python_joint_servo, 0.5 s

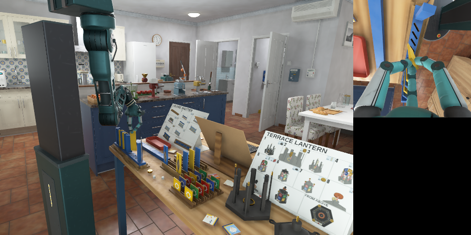R joints -41 6 110 -38 -104 -122, 361 162 184, -9 -4 -99, -85 53 5, 4, tips 0 -8 151, 13 7 154, -7 4 151. Torso joints 837. Base. Camera -419 -825 589, 75 62 -25, 64 -77 2
arm.servo_j([-0.713, 0.102, 1.920, -0.659, -1.819, -2.136])
arm.gripper.move(0.004)
arm.move_thumb(0.000, -0.008, 0.151)
arm.move_index(0.013, 0.007, 0.154)
arm.move_middle(-0.007, 0.004, 0.151)
torso.move(0.837)
base.move(0.000, 0.000, 0.000)

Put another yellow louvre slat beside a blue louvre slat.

arm.servo_j([-0.743, 0.096, 1.880, -0.635, -1.785, -2.106])
arm.gripper.move(0.000)
arm.move_thumb(0.000, -0.003, 0.148)
arm.move_index(-0.003, -0.001, 0.146)
arm.move_middle(0.002, -0.002, 0.146)
